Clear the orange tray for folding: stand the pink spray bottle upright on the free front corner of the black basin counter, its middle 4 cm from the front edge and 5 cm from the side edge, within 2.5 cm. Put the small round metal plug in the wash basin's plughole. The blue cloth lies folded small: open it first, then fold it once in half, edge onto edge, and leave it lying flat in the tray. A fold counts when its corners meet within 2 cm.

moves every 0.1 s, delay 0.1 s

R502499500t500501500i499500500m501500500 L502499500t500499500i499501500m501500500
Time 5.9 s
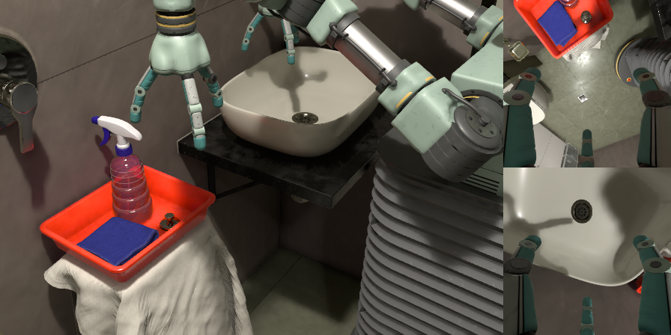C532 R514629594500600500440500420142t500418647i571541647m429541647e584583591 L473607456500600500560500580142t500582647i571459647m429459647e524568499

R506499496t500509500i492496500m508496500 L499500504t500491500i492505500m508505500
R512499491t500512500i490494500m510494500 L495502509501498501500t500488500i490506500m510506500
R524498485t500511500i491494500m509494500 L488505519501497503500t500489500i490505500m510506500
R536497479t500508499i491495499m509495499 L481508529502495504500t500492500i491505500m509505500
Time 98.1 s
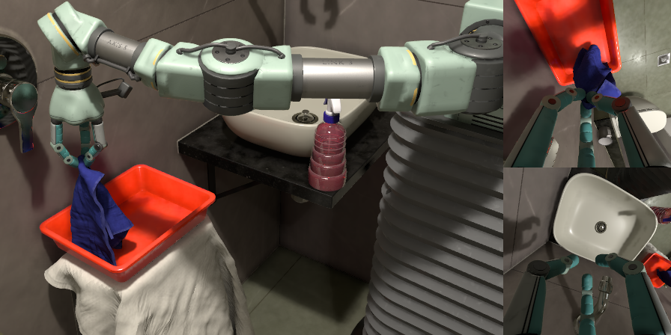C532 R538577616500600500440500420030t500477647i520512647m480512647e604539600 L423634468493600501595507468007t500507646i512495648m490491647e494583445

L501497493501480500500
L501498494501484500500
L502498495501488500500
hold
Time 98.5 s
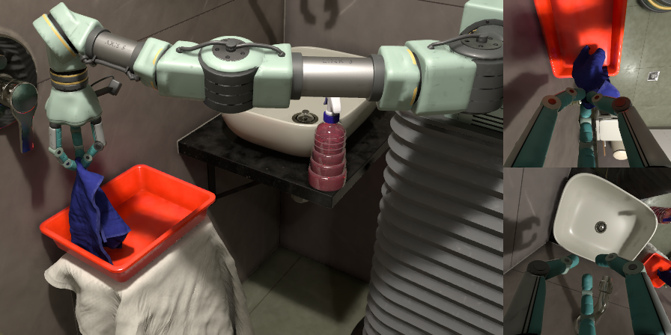C532 R538577616500600500440500420030t500477647i520512647m480512647e604539600 L422633466493600501599507489007t500507646i512496648m490491647e494582445

hold
L503498500500499500500
Lm506507497
hold
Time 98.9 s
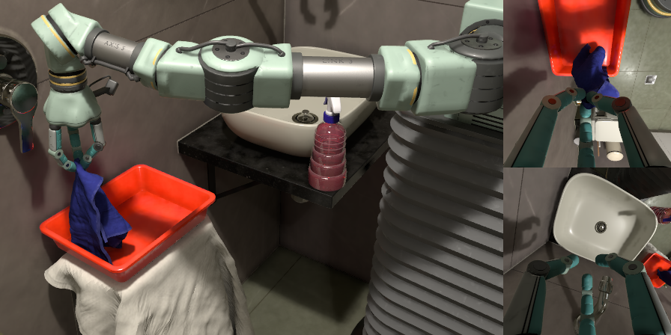C532 R538577616500600500440500420030t500477647i520512647m480512647e604539600 L422633466494600501599506492006t500507646i512496648m490491647e494582445

L504498500
hold
hold
hold
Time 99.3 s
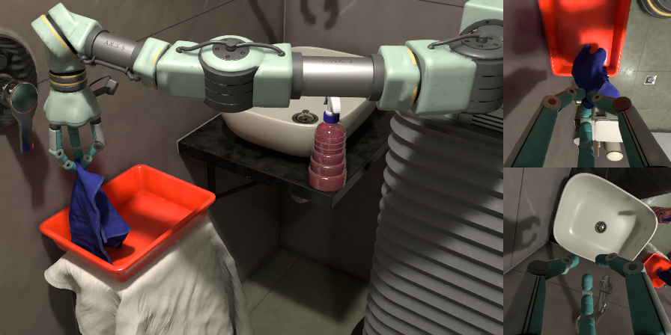C532 R538577616500600500440500420030t500477647i520512647m480512647e604539600 L422633466494600501599506492006t500508647i512496648m490492648e494582445

hold
hold
L504498500
L505498500
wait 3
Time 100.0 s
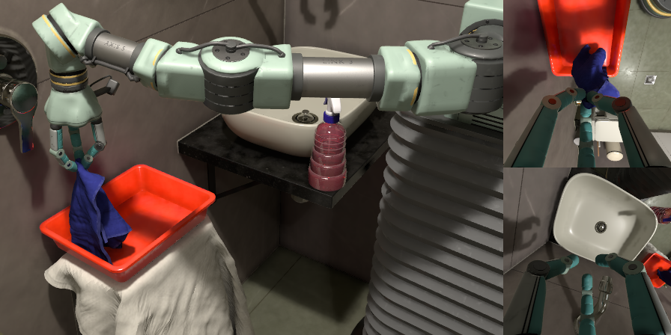C532 R538577616500600500440500420030t500477647i520512647m480512647e604539600 L423633466494600501599506491006t500508647i512496648m490492648e494582444

hold
L502497500501497502500
L502494501502494503500e500496495
L501490502503489505500
L499487503504485507500
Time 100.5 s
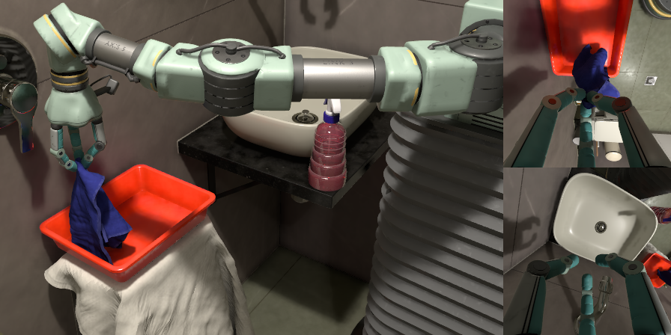C532 R538577616500600500440500420030t500477647i520512647m480512647e604539600 L423633466491600502600509496006t500508647i512496648m490492648e495582441

L499486503505482508500
L498488503506480508500
L498496503505479505500
L498507503504479501500
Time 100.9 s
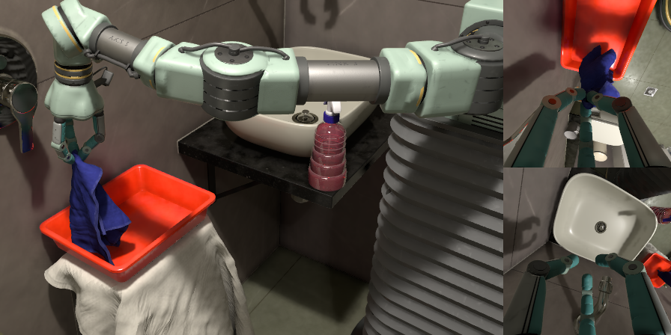C532 R538576616500600500440500420030t500477647i520512647m480512647e604539600 L421629467482598505597517518006t500508647i512496648m490492648e495581434

L500519504503480498500
L502527506502483497500
L508533512501489497500
L515536519
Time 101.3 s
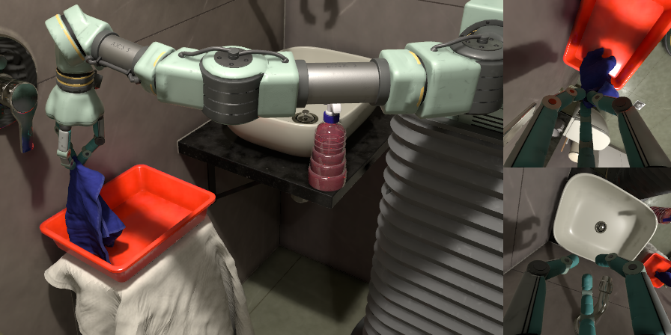C532 R538577616500600500440500420030t500477647i520512647m480512647e604539600 L420636469483598504590514540006t500508647i512496648m491492648e495585437

L521537525500498498500
L524536529500499497500
L526535531499500496500
L526535532499500496500
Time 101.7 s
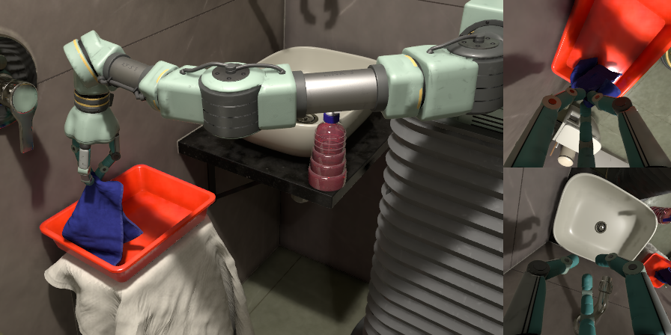C532 R538577616500600500440500420030t500477647i520512647m480512647e604539600 L426649477486599503590512543006t500508647i512496648m491492648e495591438

L526535532499500496500
L526535532499500496500
L526535532499500496500
L526535531499500496500
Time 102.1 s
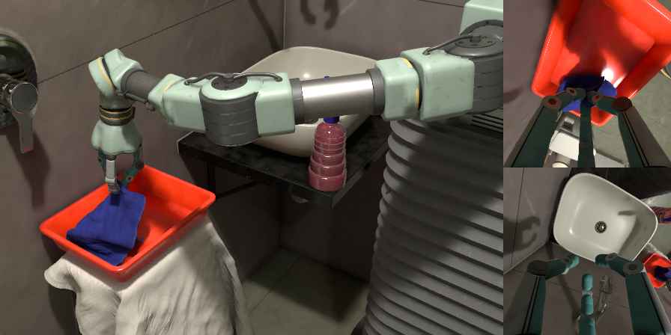C532 R538577616500600500440500420030t500477647i520512647m480512647e604539600 L436664490491600502590507543006t500508647i512496648m491492648e495597444

L526534531499500496500
L526535531499500496500
L526535531499500496500e504518533
L525534530500500496500
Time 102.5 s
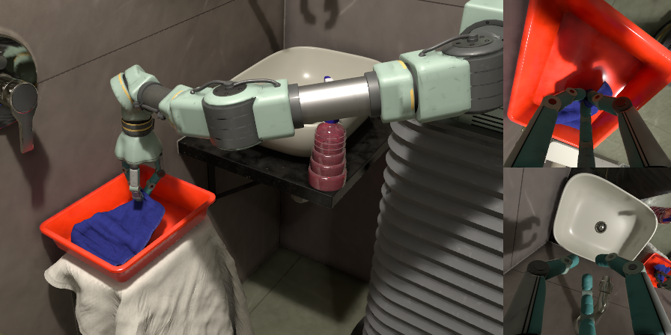C532 R538577616500600500440500420030t500477647i520512647m480512647e604539600 L443675500496600500590504543006t500508647i512496648m491492648e496604452

L522528527500500497500
L517521520500500497500
L511511512
L506504505
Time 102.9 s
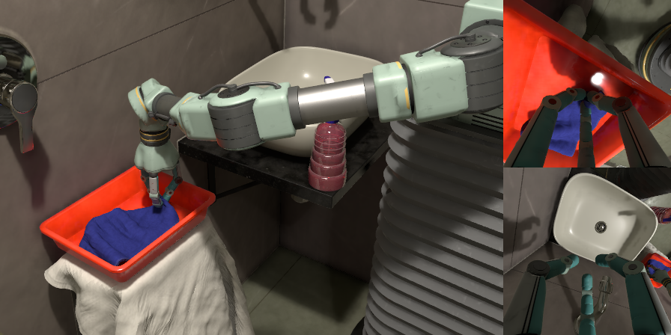C532 R538577616500600500440500420030t500477647i520512647m480512647e604539600 L449685509500600500590500543006t500508647i512496648m491492648e497608459

hold
hold
hold
hold
L500498499
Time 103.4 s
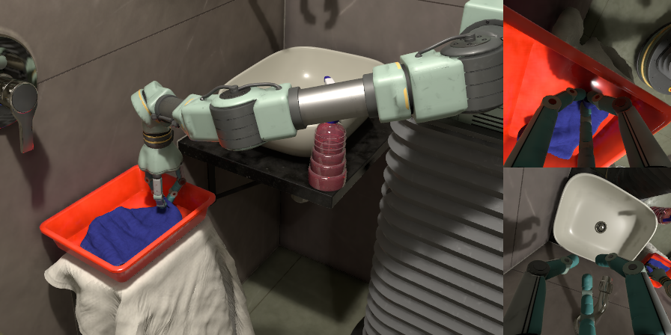C532 R538577616500600500440500420030t500477647i520512647m480512647e604539600 L450686510501600500590499543006t500508647i512496648m491492648e497608460

hold
L500498499
hold
L501498500
hold
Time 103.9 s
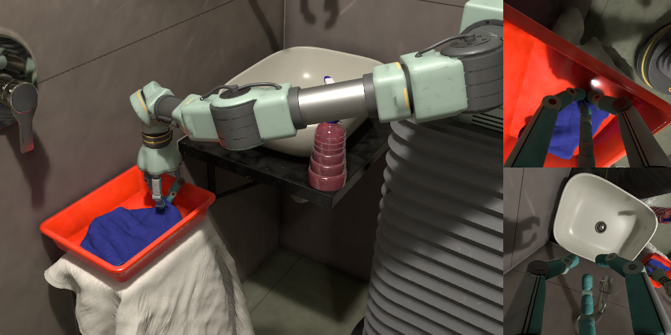C532 R538577616500600500440500420030t500477647i520512647m480512647e604539600 L450686509501600500590499543006t500508647i512496648m491492648e497608460

hold
L499491495
L495484488
L488475479
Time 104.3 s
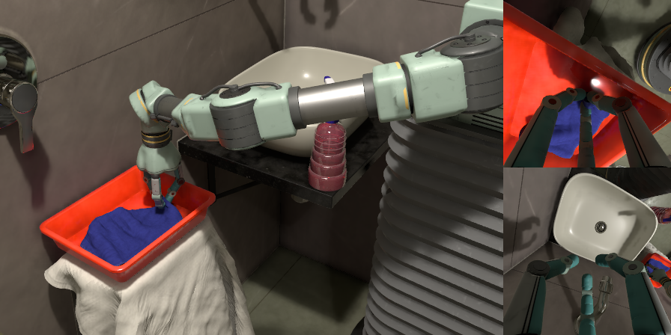C532 R538577616500600500440500420030t500477647i520512647m480512647e604539600 L449684508500600500590499543006t500508647i512496648m491492648e497607459

L484470471499500501500
L481471465498500505500
L479476460496500509500
L477487457495500512500
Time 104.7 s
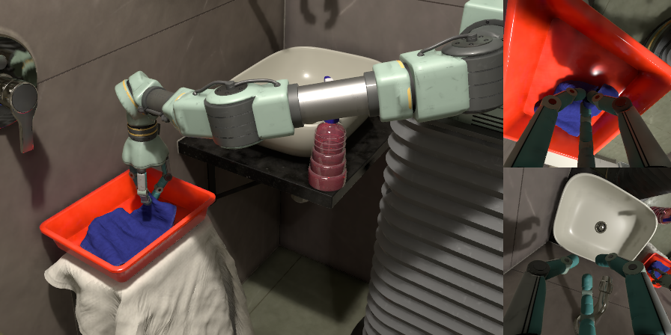C532 R538577616500600500440500420030t500477647i520512647m480512647e604539600 L441675495494600497590507542006t500508647i512496648m491492648e495602450

L476496456494500512500
L476507457494500512500
L477515460494500512500
L478521464496500509500
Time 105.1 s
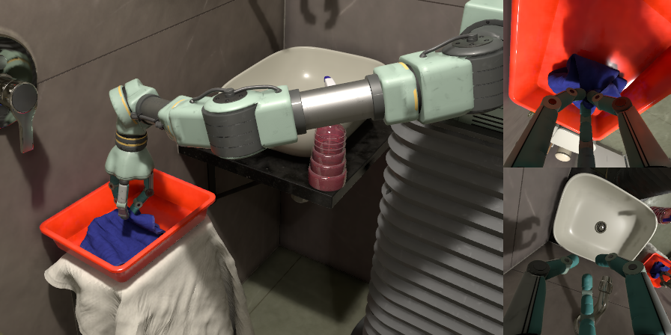C532 R538577616500600500440500420030t500477647i520512647m480512647e604539600 L433677482482598491589520542006t500508647i512496648m491492648e496603441

L480523468498500506500
L483521474
L488517480
L494510488
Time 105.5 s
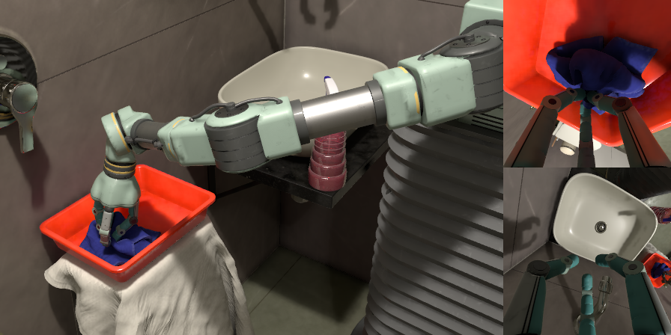C532 R538577616500600500440500420030t500477647i520512647m480512647e604539600 L427685472477597489588525541006t500508647i512496648m491492648e497607440

hold
hold
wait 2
L501498500
hold
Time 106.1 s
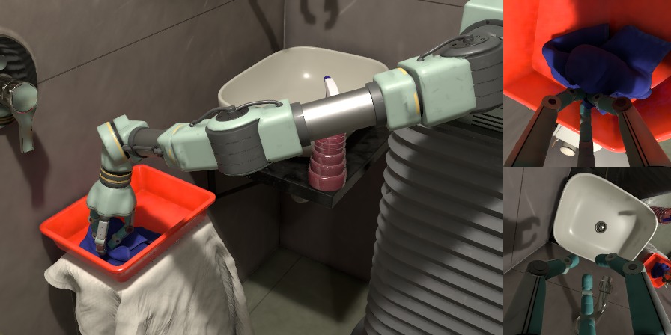C532 R538577616500600500440500420030t500477647i520512647m480512647e604539600 L426686470477597489588525541006t500508647i512496648m491492648e497608441

Lt500505500i499498499m498502499
L502500500t500515499i507492498m490498498
L501502499t500520499i511490498m486496498
L501502499t500515499i511493499m488495499
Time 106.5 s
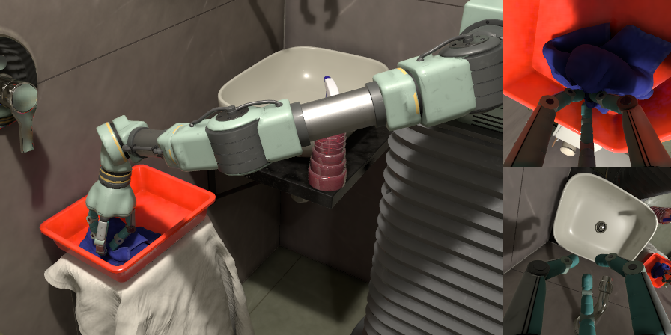C532 R538577616500600500440500420030t500477647i520512647m480512647e604539600 L425687470477597489588525541028t500524646i518489646m481490646e497608441

Lt500505501i506497501m495497501
L503493500i501500501
L504485501t500498501e498491499
L506473503m501500500
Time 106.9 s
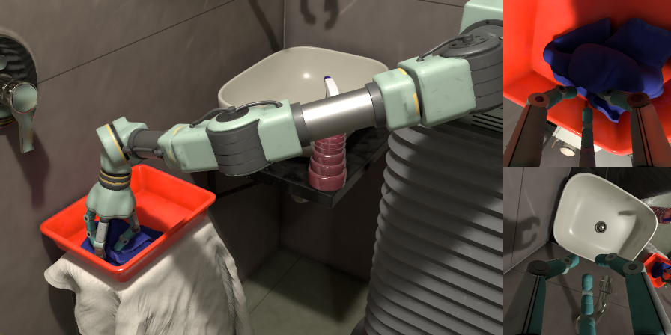C532 R538577616500600500440500420030t500477647i520512647m480512647e604539600 L426686470477597489588526541034t500525647i521487646m478488647e497608441

L508464506t500499500m501500500
L511457512502500497500t500499500
L513454516503500493500
L515455520505500491500
